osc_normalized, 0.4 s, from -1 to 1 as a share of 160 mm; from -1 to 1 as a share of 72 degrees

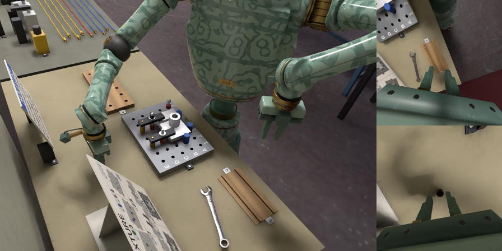R 509 -331 899, 1 -1 -100, -63 -78 1, 33. L 389 175 1111, -1 1 -100, -22 97 1, 27. Base. Camera 1028 64 1681, -71 -15 -69, -30 95 10

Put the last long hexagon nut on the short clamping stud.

[-0.004, -0.009, -0.025, 0.000, 0.000, 0.113, 0.41, 0.000, 0.000, 0.000, 0.000, 0.000, 0.000, 0.51, 0.000, 0.000, 0.000]
